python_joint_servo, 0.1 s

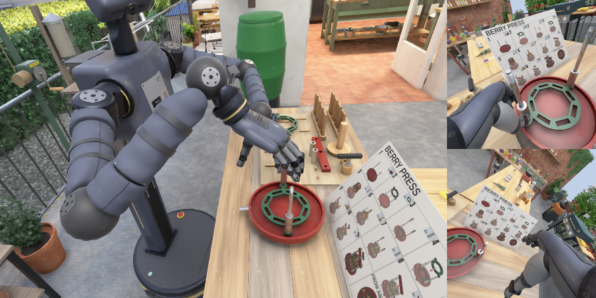R joints 74 57 -44 111 -115 97 -139, 538 -290 387, 0 0 -100, 100 0 0, 96, tips 15 -12 123, 21 106 124, 4 106 125, -13 107 122, -28 104 102. L joints 68 31 -89 102 37 -51 88, 555 -8 127, -3 -42 -91, -100 9 -1, 7, tips 15 -32 124, 15 -62 125, 7 -45 63, -10 -42 56, -22 -42 51. Torso joints 738. Base. Camera 598 -703 745, -28 75 -59, 95 28 -10
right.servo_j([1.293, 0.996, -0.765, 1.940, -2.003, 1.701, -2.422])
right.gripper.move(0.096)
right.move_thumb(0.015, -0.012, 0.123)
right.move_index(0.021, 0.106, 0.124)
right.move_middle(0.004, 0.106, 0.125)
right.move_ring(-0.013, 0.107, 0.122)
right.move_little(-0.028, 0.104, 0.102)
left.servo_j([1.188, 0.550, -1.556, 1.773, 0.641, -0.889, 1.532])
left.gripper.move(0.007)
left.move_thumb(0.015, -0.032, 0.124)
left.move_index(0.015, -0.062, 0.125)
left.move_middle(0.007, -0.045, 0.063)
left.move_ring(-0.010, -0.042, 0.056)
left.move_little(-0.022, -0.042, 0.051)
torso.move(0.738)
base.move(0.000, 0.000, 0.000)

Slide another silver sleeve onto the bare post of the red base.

right.servo_j([1.293, 0.995, -0.765, 1.939, -2.002, 1.701, -2.422])
left.servo_j([1.168, 0.544, -1.566, 1.755, 0.614, -0.870, 1.542])
left.gripper.move(0.000)
left.move_thumb(0.015, -0.042, 0.122)
left.move_index(0.017, -0.051, 0.122)
left.move_ring(-0.011, -0.043, 0.056)
left.move_little(-0.021, -0.042, 0.051)
